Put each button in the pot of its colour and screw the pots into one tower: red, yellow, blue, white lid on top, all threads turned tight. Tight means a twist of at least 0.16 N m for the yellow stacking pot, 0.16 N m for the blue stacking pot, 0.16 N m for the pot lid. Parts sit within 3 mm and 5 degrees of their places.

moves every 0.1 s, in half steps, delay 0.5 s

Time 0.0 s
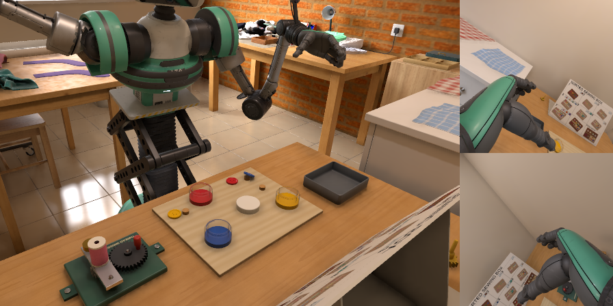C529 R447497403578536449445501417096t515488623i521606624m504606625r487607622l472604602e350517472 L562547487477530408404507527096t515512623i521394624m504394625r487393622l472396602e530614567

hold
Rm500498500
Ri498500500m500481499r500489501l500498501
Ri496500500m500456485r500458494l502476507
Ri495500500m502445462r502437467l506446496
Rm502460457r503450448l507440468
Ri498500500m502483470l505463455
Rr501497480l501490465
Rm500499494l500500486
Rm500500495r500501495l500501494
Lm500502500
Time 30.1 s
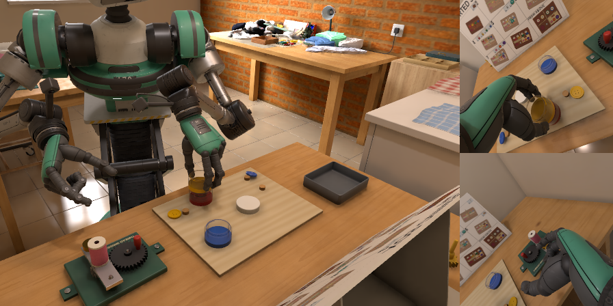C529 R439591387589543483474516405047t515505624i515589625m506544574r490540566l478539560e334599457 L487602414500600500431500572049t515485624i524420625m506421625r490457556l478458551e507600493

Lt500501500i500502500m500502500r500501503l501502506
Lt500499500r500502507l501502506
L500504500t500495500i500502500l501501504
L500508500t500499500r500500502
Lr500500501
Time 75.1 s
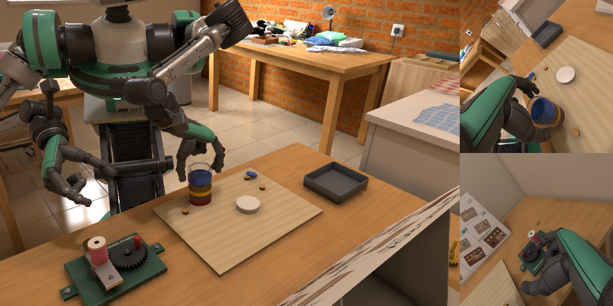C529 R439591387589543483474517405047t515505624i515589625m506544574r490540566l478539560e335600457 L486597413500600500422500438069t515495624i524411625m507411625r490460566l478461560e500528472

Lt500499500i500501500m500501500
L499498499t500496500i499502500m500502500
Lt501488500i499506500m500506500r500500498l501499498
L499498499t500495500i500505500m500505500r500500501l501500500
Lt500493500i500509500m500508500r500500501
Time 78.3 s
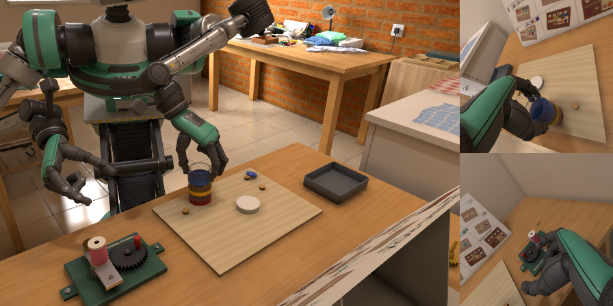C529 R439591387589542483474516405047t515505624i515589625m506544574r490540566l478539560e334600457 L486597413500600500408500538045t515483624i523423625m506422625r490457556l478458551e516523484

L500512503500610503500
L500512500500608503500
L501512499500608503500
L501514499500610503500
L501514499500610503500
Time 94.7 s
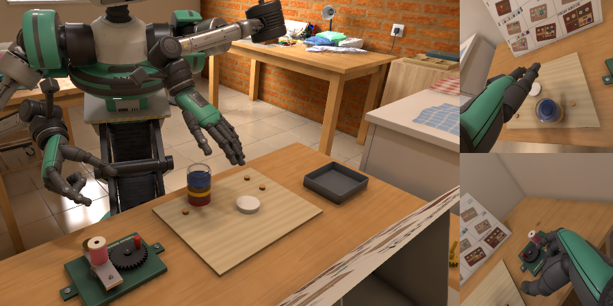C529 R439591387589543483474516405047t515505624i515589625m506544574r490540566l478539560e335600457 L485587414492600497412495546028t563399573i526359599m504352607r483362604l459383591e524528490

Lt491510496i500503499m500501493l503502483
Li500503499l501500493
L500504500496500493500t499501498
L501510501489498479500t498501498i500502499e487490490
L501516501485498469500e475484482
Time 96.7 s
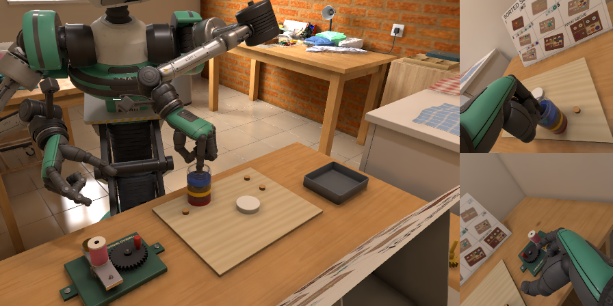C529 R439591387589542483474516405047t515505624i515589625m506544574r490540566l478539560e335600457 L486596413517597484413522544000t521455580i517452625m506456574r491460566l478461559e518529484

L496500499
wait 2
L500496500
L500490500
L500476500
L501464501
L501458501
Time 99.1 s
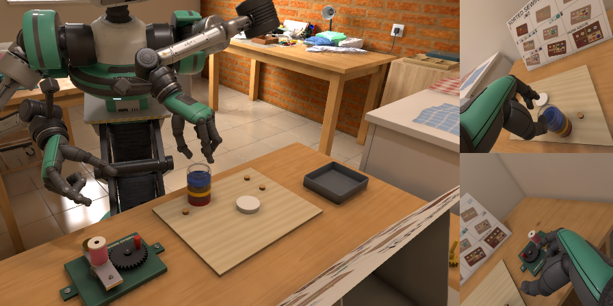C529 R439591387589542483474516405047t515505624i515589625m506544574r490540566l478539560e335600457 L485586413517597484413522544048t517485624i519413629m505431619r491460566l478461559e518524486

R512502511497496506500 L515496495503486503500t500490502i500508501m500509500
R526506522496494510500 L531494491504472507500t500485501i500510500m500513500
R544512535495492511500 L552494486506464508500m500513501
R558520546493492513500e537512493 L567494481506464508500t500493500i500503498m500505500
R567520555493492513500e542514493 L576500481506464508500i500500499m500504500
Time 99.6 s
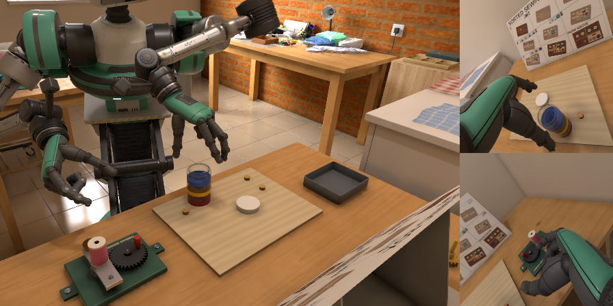C529 R439591387589542483474516405047t515505624i515589625m506544574r490540566l478539560e335600457 L485586413517597484413522544096t515513623i524396625m507394625r491460566l479461560e518524486

R567520557493492513500e547516494 L574508482505464510500t500504499m500501500
R565524556495492511500e549518497 L570522484505464510500t500501500i500505500m500504500r499500499l500499499
R565524556495492511500e552516497 L565534484503464508500t500498500i500502500m500501500r499500500l500499500
R565526553493492513500e554514498 L551550487502464510500t500499500i500499500m500501500
R561526552493492513500e552512500 L536560490502464510500t500494500i500501500m500503500r500500498l500500499
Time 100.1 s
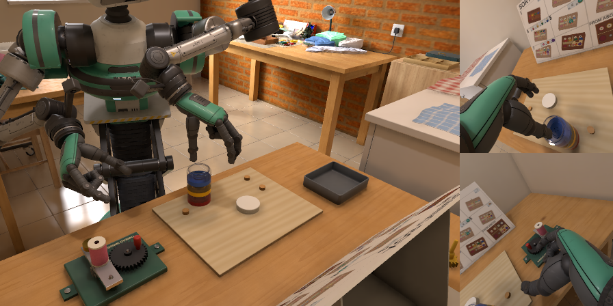C529 R447594393586549485477511403047t515505624i515589625m506544574r490540566l478539560e339601456 L495585411514599491404516524071t515495626i523408626m506409625r491460566l479461560e518526485

R549524541496494510500e540510502 L521554495502464510500t500502500i500499500m500499500r501500500l500501500
R532520527496496507500e527506501 L510542498500466508500t500497500i500502500m500501500r500500499
R515512514 L503522500500478506500t500501500m500498500r500500501
R503504506499498501500 Li500501500
hold
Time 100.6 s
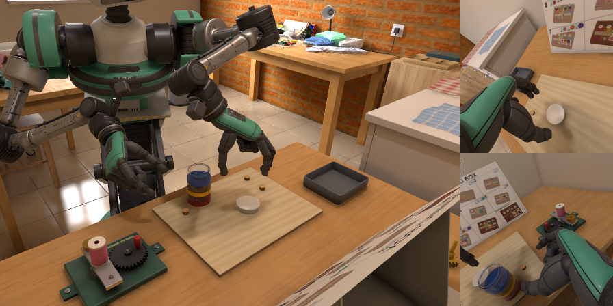C529 R464601408581557488483504401047t515505624i515589625m506544574r490540566l478539560e352605455 L512592407506600498400506493070t515496625i523410626m506412625r490460566l479461559e518533482

hold
hold
hold
R507508501 L497512500
R516516501 L494526503
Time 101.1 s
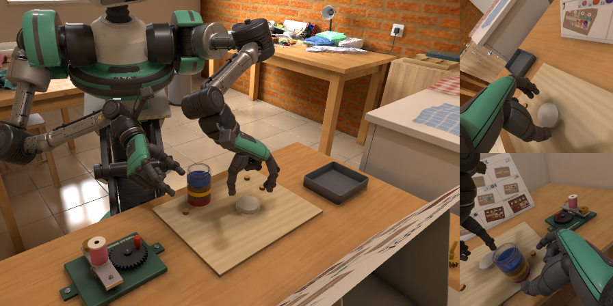C529 R471605414578561489486500401047t515505624i515589625m506544574r490540566l478539560e359607455 L515602406500600500405500470068t515495625i523412626m506412625r490460566l478462559e516539478

R523522502 L494536503
R525522499 L497536503
R528520499 L497534503
R530516498 L499530501i500502500m500502500
R525514496 L499522501i500501500m500501500l501499500
R518510498 L500512500t500491500i500505500m500505499r500500498l501499499
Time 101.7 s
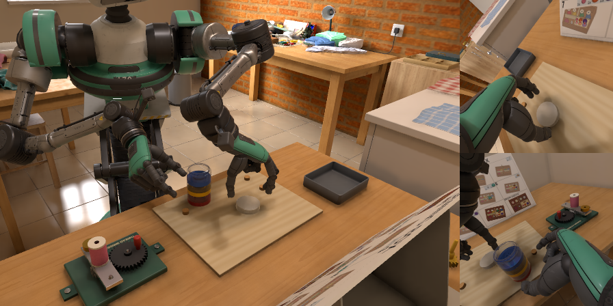C529 R473607414578561490487500401047t515505624i515589625m506544574r490540566l478539560e359607455 L514604406500600500404500470068t515495625i523412626m506412625r490460566l478462559e515540478

R508504500 L500506500t500498500i500501500m500501500r500500501l501500500
R503500500 Lt500493500i500504500m500504500r500500499
Lt501483499i500510500m500508500r500500498l500500498
R501500499 Lt501478498i500512500m500510499r500500497
Lt501479497i499513499m500511498r500500497l501500497
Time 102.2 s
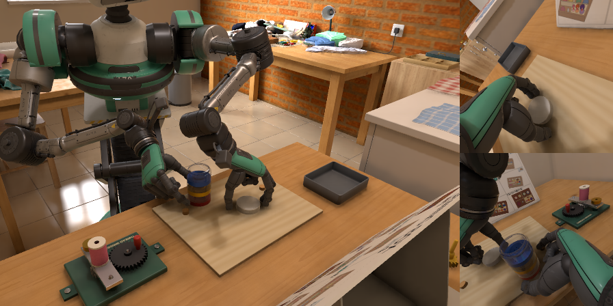C529 R480612413578561490487500401047t515505624i515589625m506544574r490540566l478539560e365609457 L514612407500600500404500470067t515495625i523413626m506413625r490460566l479461559e515544477

Lt501481496i499513498m500513497r500500497l501499498
L499504501t501481496i499513498r500500497l501499498
L499502501t502477495i499516498m500516497r500500497l500500498
Lr500500497l500500498
Lt501476495l500500498
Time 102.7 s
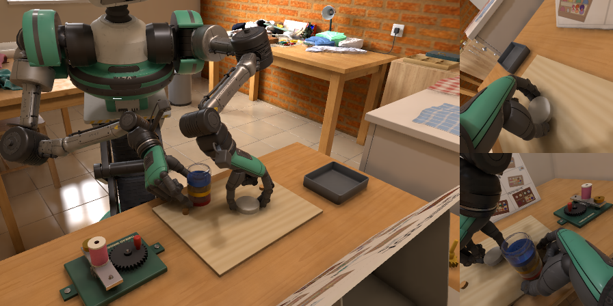C529 R481612413578561489487500401047t515505624i515589625m506544574r490540566l478539560e366609457 L513612406500600500404500470049t515484625i524419626m506420625r490460564l479461557e515544477

hold
Li499513498r500499498l500499498
L499494499
L497480500499498501500
L496454502500484500500i498513498r499499499l500499499
L492434503500470500500e481474491
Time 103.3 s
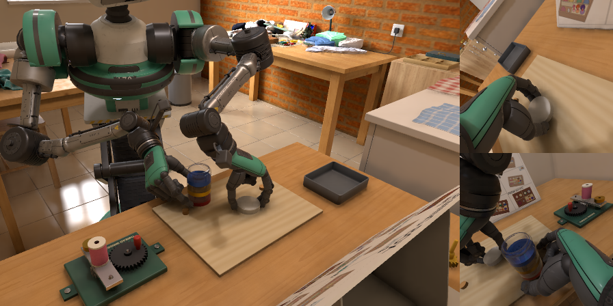C529 R481612413578561489487500401047t515505624i515589625m506544574r490540566l478539560e367609457 L514612407500600500404500470046t515484624i524422625m507422625r490460558l479460553e515544477

L480426503500464500500e467462483
L469430507500462500500r500498499e461456483
L456436508501462499500e454456484
L448448512501462499500e451460485
L438458513500462500500e453468483
L434468515501462501500e456478486
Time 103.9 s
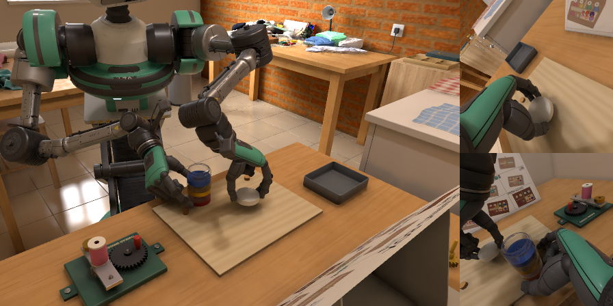C529 R481612413578561489487500401047t515505624i515589625m506544574r490540566l478539560e367609457 L513606407500600500407500464046t515484624i524422625m507423625r490459556l478459551e514541477

L430482516501464501500e453480483
L430492516500464500500e456482486
L442502512500462500500e461494486
L462506508501464501500e473502491
L483508503501478501500
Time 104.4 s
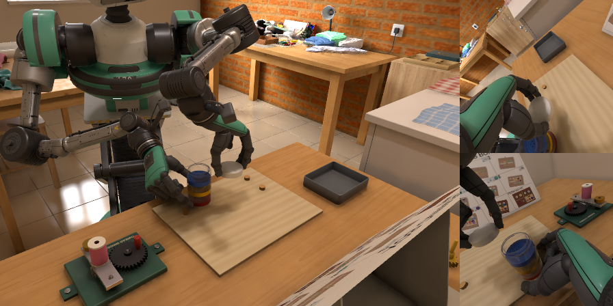C529 R481612413578561489487500401047t515505624i515589625m506544574r490540566l478539560e367609457 L501589409500600499426500433046t515484624i524422625m507423625r490457555l478458551e503531473

hold
hold
L501498501500500500500
Lt502470492i498515497m499516495
L501502501t503466490i498517496m499518494
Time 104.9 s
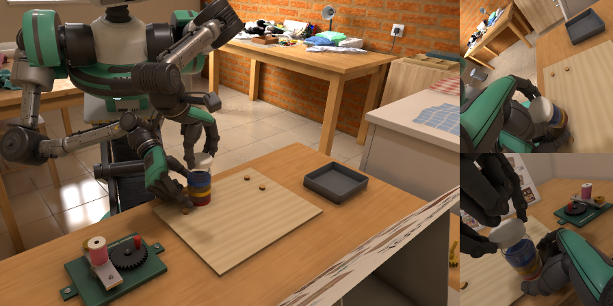C529 R481612413578561489487500401047t515505624i515589625m506544574r490540566l478539560e367609457 L486588412500600499452500412046t515484624i524422625m507423625r490457555l478458551e493528470

L503506503i498518496m499519494
L503510503t503466490
L501510501t502473494i499513498m500514496
Lt500491499i500505500m500505499
Lt500501500i500499500m500499500
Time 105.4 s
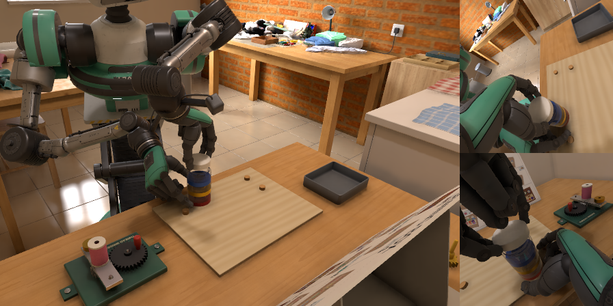C529 R481612413578561490487500401047t515505624i515589625m506544574r490540566l478539560e367609457 L485588412500600500455500411046t515484624i524423625m506423625r490457555l478458551e492528469

Lt500501500i500499500m500499500
Lt500501500i500498500m500498500
Lt500501500i500498500m500498500
Lt500505500i500495500m500495500r500501501l500501501
Lt500504500r500501502l501503503
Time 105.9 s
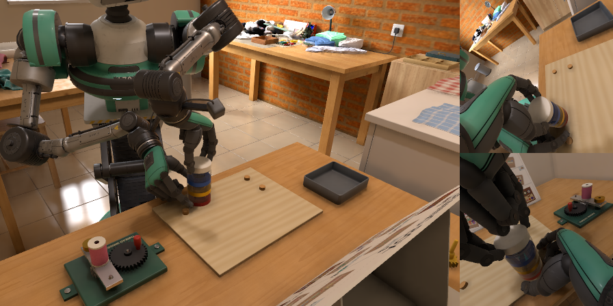C529 R481612413578561490487500401047t515505624i515589625m506544574r490540566l478539560e367609457 L486590413500600500455500411047t515485625i524422626m506422625r490457555l478458551e493529469

Lt500502500i500499500m501498500r500501505l500501504
Lr500501504l500501503
Lt500499500i499500500r500502508l501500506
L500504500t500494500i499502500m500502500r500501505
L501508499t500499500i500501500m500501500r500500504
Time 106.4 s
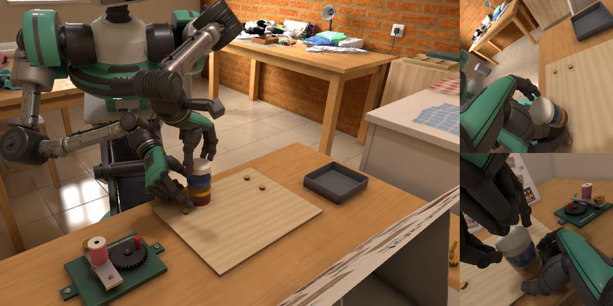C529 R481612413578561489487500401047t515505624i515589625m506544574r490540566l478539560e367609457 L486590413500600500455500411056t515489625i524418626m506418625r490458556l478459551e493529469

hold
Lr500500501
hold
hold
Lt500495500i500505500m500505500
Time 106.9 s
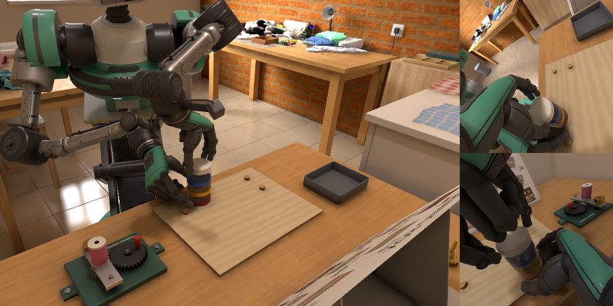C529 R481612413578561489487500401047t515505624i515589625m506544574r490540566l478539560e367609457 L486591413500600500455500411054t515487625i523418625m506418625r490460565l479461559e493529469

L500500500t500490500
Lt500495500i500505500m500505500
Lt500495499
Lt501482497i499510499m500510498r500500498l500500498
Lt503468492i498516497m499515495r500500497
L500504500t503464490i498518496m499517494r500500497l500500497
L500508500t503463489i498519495m500519494r500500497
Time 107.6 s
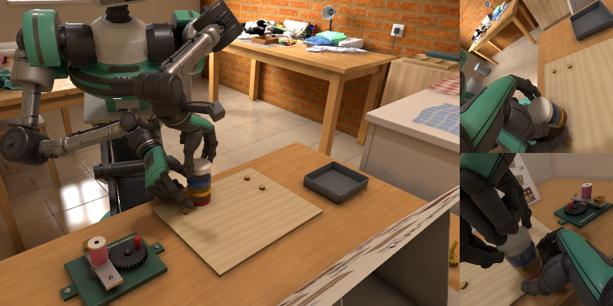C529 R481612413578561490487500401047t515505624i515589625m506544574r490540566l478539560e367609457 L486591412500600500455500411049t515486625i524421626m506421625r490460566l479461559e493530469

L499510501i498519496m500518495r500500497l501499498e496498499
Lr500500497l501499498
L500510500r500500497l500499498
hold
Lr500499497l500500498
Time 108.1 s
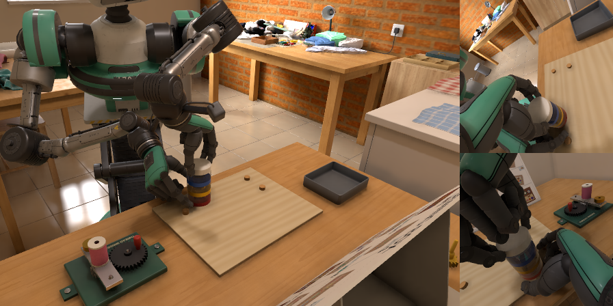C529 R481612413578561489487500401047t515505624i515589625m506544574r490540566l478539560e367609457 L486592412500600500455500411046t515484624i524423625m506423625r490460563l479460556e493530469

L500510500500512500500
L500510500500532500500l500499498
L500510500501560501500r499499499
L500510500500586503500
L499510501500604503500
L499512501500610500500r500498499
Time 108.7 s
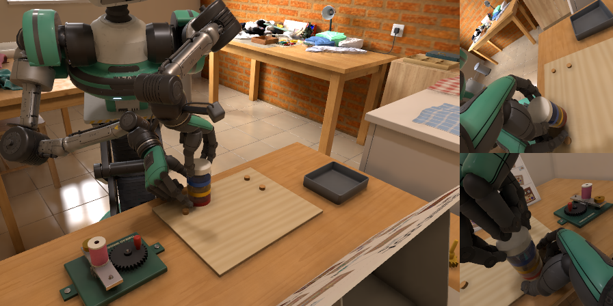C529 R481612413578561489487500401047t515505624i515589625m506544574r490540566l478539560e366609457 L486592412500600500455500411045t515484624i524423625m506423625r490460558l479459553e492529469

L499512501500612500500
L500510503501612501500
L500510503501612501500
L500512503501612501500
L499512504500612503500
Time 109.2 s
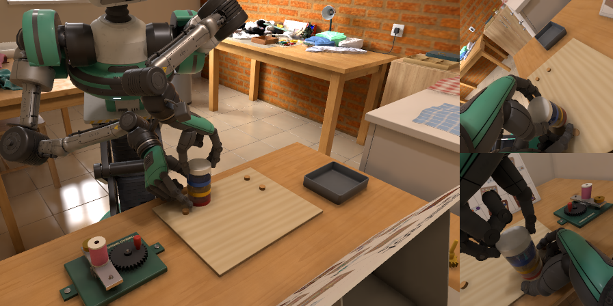C529 R481612413578561489487500401047t515505624i515589625m506544574r490540566l478539560e366609457 L486592412500600499414499448045t515484624i524423625m506423625r490458557l478458551e497522473

L499512504500612503500
L499512504500612503500
L499512504501614501500
L497512506501614501500
L499512504500612503500
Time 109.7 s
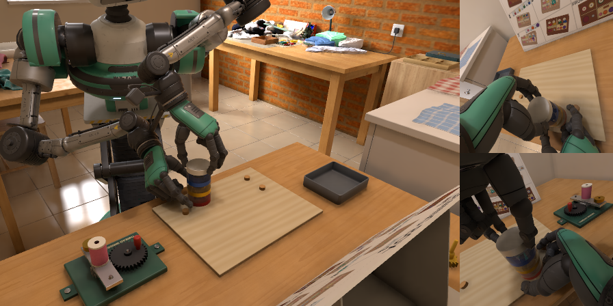C529 R481612413578561490487500401047t515505624i515589625m506544574r490540566l478539560e366609457 L486592412500600500409501541045t515484624i524423625m506423625r490457556l478458551e512516486

L500512503500610503500
L501512501500610503500
L503512500500612503500
L503512500500614503500
L503514500499614501500
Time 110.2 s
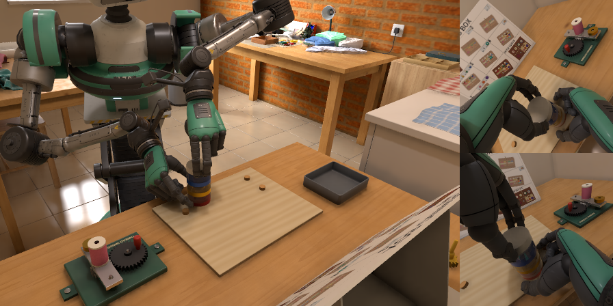C529 R481612413578561490487500401047t515505624i515589625m506544574r490540566l478539560e366609457 L485592412501600500483500599045t515483624i524423625m505423625r490457556l478458551e531523503

L503512500499612501500t501464489
L501512499501612501500
L503514497501612501500
L503514497501612501500
L503514497500612500500
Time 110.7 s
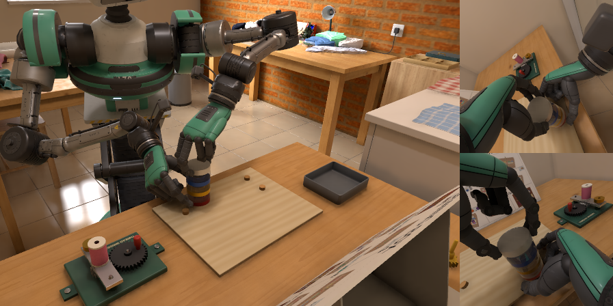C529 R481612414578561489487500401047t515505624i515589625m506544574r490540566l478539560e366609457 L486592413501600500571499570045t515484624i524423625m505423625r490457556l478458551e537537505

L503514497500612500500
L501514499500612500500
L499514499501612499500
L499514499501606499500
L500510497501588499500
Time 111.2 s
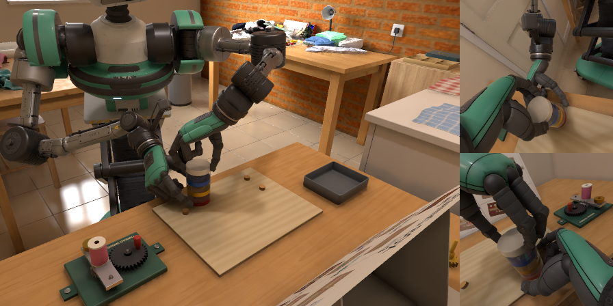C529 R481612414578561489487500401047t515505624i515589625m506544574r490540566l478539560e367609457 L486593413500600499598500480045t515484624i524423625m506423625r490457556l478458551e525546485

L503510497501562499500m501516496
L503510497500534500500
Lt503465490
hold
hold
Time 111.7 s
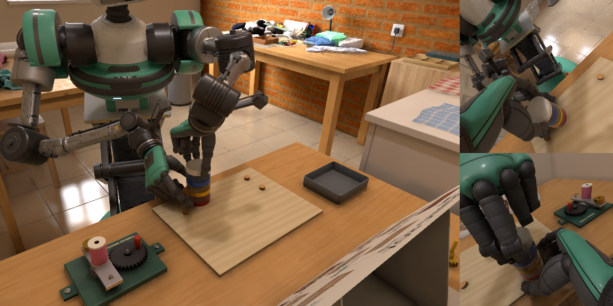C529 R481612413578561489487500401047t515505624i515589625m506544574r490540566l478539560e367609457 L486593413499600500540500408045t514484624i524424625m506423625r490457556l478458551e502543469

L501504499t503477495i498512498m500511497e493486502
L501500499t501495500i499503500m500503500e490482502
L501500499t500501500i500499500m500499500
L501500499499498499500t500501500i500499500m500499500
L500502500499490499500t500501500i500498500m500498500
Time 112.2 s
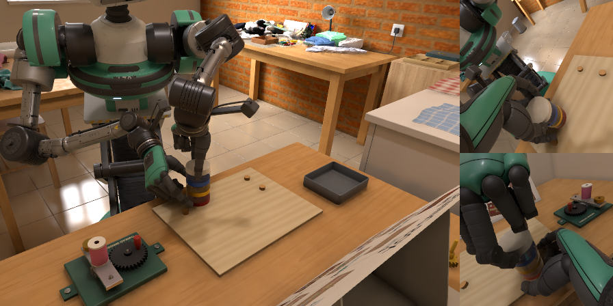C529 R481612413578561489487500401047t515505624i515589625m506544574r490540566l478539560e367609457 L486593413499600500512500401045t513484624i524424625m507423625r490457556l478458551e495537467

L500500500500478500500t500501500i500498500m500498500
L500500500500456500500t501507500i500493500m500494500r500501502l500501501e533522506
L501498501500432500500t502510500i500489500m500489500r500502505l500500503e559528517
L503496503500410500500t502508500i500492500m500493500r500501504l500501504
L501494501500396500500t501503500r500502506
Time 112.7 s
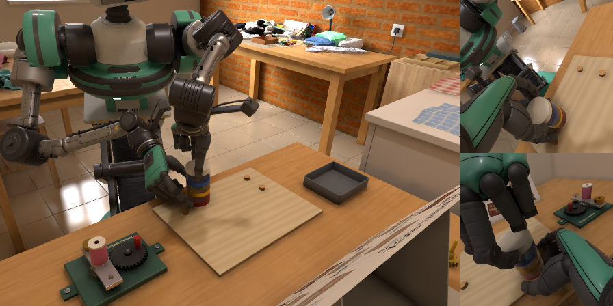C529 R481612413578561489487500401047t515505624i515589625m506544574r490540566l478539560e367609457 L486593413500600500513500401050t513486624i524422625m507421625r490457556l478458551e493535468

L500494503500390500500m499500500r500501505l501502504e601500562
L499494504500388500500r500501504e607510576
L497496503500388500500r500500502l501501503
L499494501500388500500r500500501
L499496501499388501500r500500501e566474590
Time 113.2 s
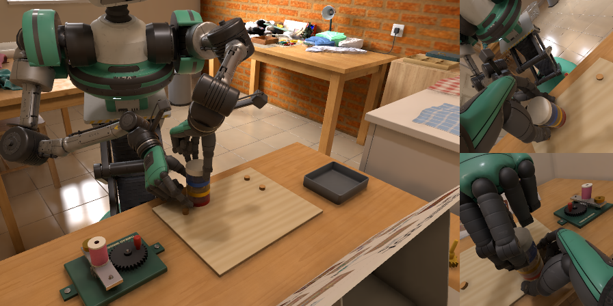C529 R481612413578561490487500401047t515505624i515589625m506544574r490540566l478539560e366609457 L486593413500600500555500417069t514495624i524411625m507411625r490458560l478459554e503539471

L497498503499388501500l500500501
L497500503500392500500
L497502503500396500500e516446562
L497502500499406499500
L497500500499414499500
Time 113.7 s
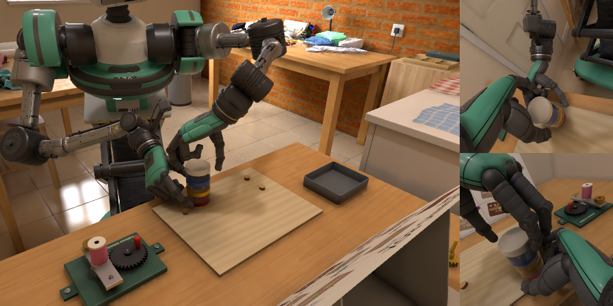C529 R481612413578561490487500401047t515505624i515589625m506544574r490540566l478539560e367609457 L486592413501600501600499499069t514496624i524411625m506411625r490460565l479461559e527539489

L497498500500418500500
L500500503500422500500e460432498
L501500501501424499500e471462490
L500502500501422499500e487496479
L500500497501410499500e493520463
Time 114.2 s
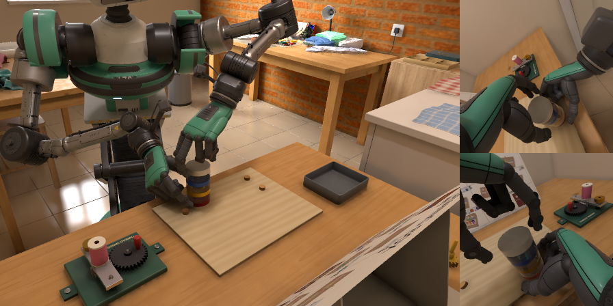C529 R481612413578562490487500401047t515505624i515589625m506544574r490540566l478539560e366609457 L486592413500600500561500580069t514495624i524411625m506411625r490460566l479461560e534527506

L500500497500396500500e487534444
L500498497499388499500
L500500497500388497500
L499498499503388497500
L500500500503388500500e424502426
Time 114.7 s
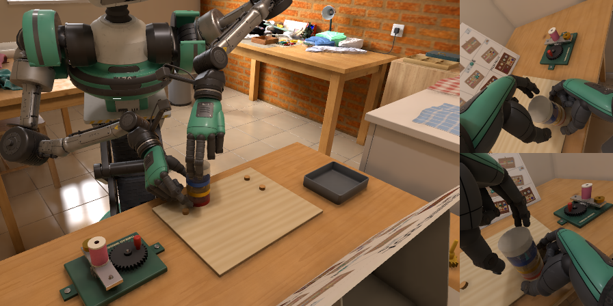C529 R481612413578561489487500401047t515505624i515589625m506544574r490540566l478539560e367609457 L485592413500600500497500600069t515495624i524411625m506411625r490460566l479461560e527514506

L500500500501386499500
L500500500501386499500e429522436
L499500501503388500500
L500500500503392500500e443534452
L500502500501410499500
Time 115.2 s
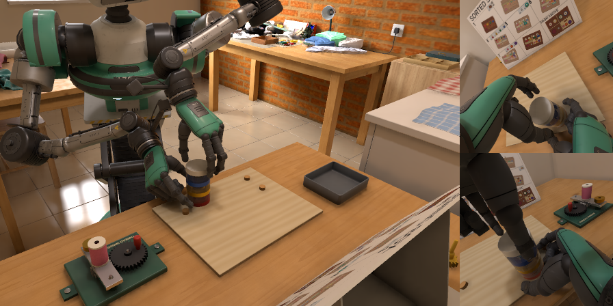C529 R481612413578561489487500401047t515505624i515589625m506544574r490540566l478539560e367609457 L486591412500600499417500556069t515495624i524411625m506411625r490460566l479461560e517517490

L500500500501434499500e465518478
L499500501500464500500
hold
hold
hold
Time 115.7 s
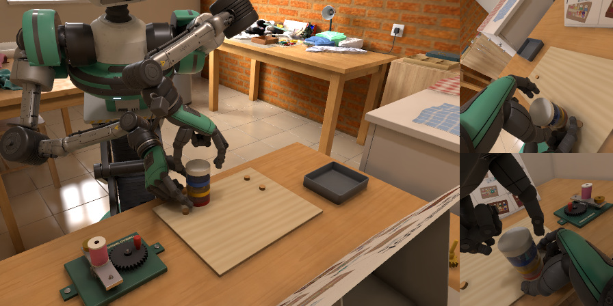C529 R481612413578561489487500401047t515505624i515589625m506544574r490540566l478539560e366609457 L486591412500600500408499462069t515495624i524411625m506411625r490460566l479461560e501523475

R507502498t499501500 L500500497t500497500i499503500m500503500
R514506497t500506500i501494500m500500499r500500499l501500499 L498500496t501496500m500502500
R513504498t500502500i500498500m501500500r500501500l501500500 Lt501487500i499507500m500506499r500500498l500500498
Rt500507500i500494500m500500501 Lt500496500i500504500m500504500r500501500l501500500
Rt500510500i500490500m500500501 Lt500494500i500508500m500509500r500500501l500500501
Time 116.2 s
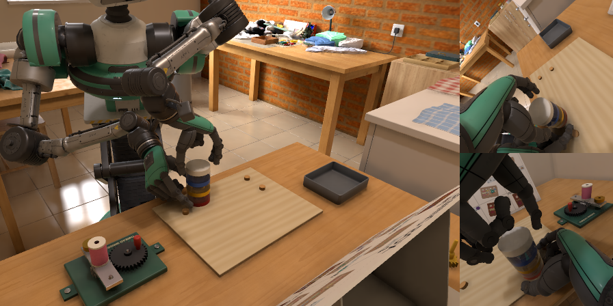C529 R481612413578561489487500401047t515505624i515589625m506544574r490540566l478539560e367609457 L486591412500600500424500435069t515495624i524411625m506411625r490460566l479461560e496526472

R500500500t500511500i500488500 Lt500497500i501511500m500512500r500500501l500500501
Rt500501500i500498500 Li500505500m500506500
Rt500509499i501490499m500500498r500500498l500500498 Lt500497500i500501500m500501500
Rt501520497i502480496m500500497r500500497 Lt501485498i499504499m500504499r500500498l500500498
Rt502525495i503475494m500500497r500500497l500500497 Lt502475495i499510498m500510497r500500497l501500497
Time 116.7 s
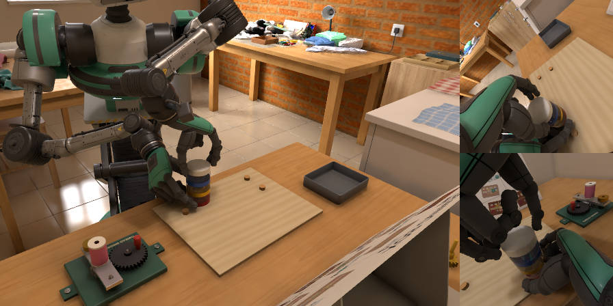C529 R483613413578561489487500401038t515510624i515583625m506544574r490541566l479539560e368609457 L485592412500600500424500435055t515487624i523417625m506417625r490460565l479461559e496526471

Rm500500497r500500497 Lt502473494i499513498m500512496r500500497
Rt502529493i503472493m500500497r500500497l501500498 Lt502472494i499515498m500515496r500500497l501499497
R500496500m500500497r500500497l501501498 L500496500r500500497
R500492500m500500497r500500497l501501498 L500492500500504500500r500500497l500500498
Rm500500497l500500498 L500494500500522500500t502472493i498514497r500500497l500500498
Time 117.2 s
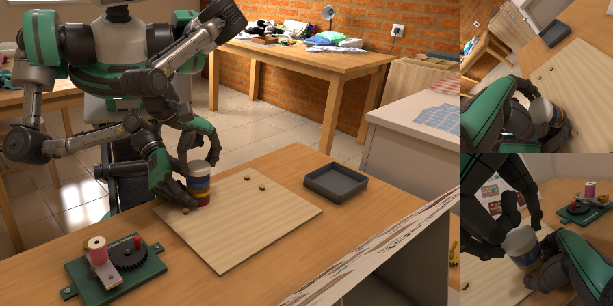C529 R483613413578561490487500401031t515515624i515577625m506544572r490541564l479539558e368609457 L485592412500600500424500435047t515485624i524422625m506422625r490460565l478461558e496526471

Rm500500497r500501497l500500498 L500496500500544500500
L500500503500576500500r500499497l500499498
Rm500500497l500501498 L500500503499600501500e544458541
Rm500501498r499501498 L499500504500614503500
L497498503500616500500r499499499l500499499
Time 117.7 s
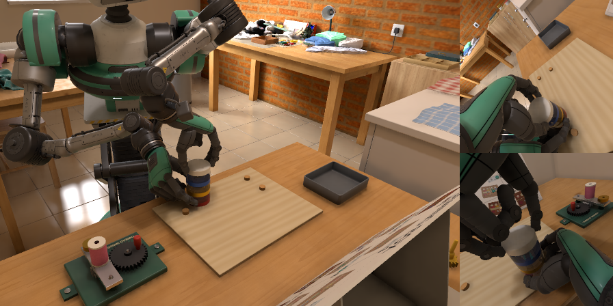C529 R483612413578561490487500401030t515515624i515577625m506544568r490541560l479540554e369609457 L486591412500600500422500437046t515484624i525423625m506423625r490460560l479460555e496526471

R499500501501500501500 L497500503500616500500e571482564
L499500501499616501500
L500500503500616503500t502472493r500499499e580508575
Re497496494 L500498503500614503500
L499498501499614504500
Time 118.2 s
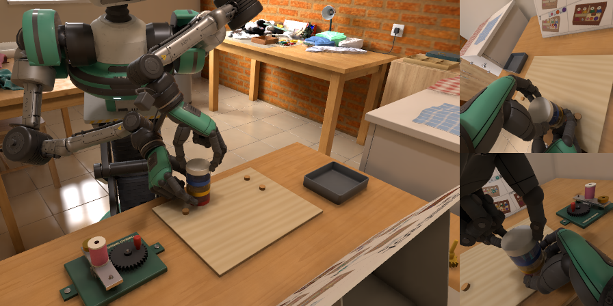C529 R483612413578561489487500401031t515515624i514577625m506544564r490542557l479541552e369608457 L485591412500600500401500510046t516484624i524423625m506423625r490459557l479459552e505518480

L499498501499610504500e571558564
L501500501497602503500
L503500500499592501500
L501498499500588503500
Re500500500 L501498499500586503500e520566499
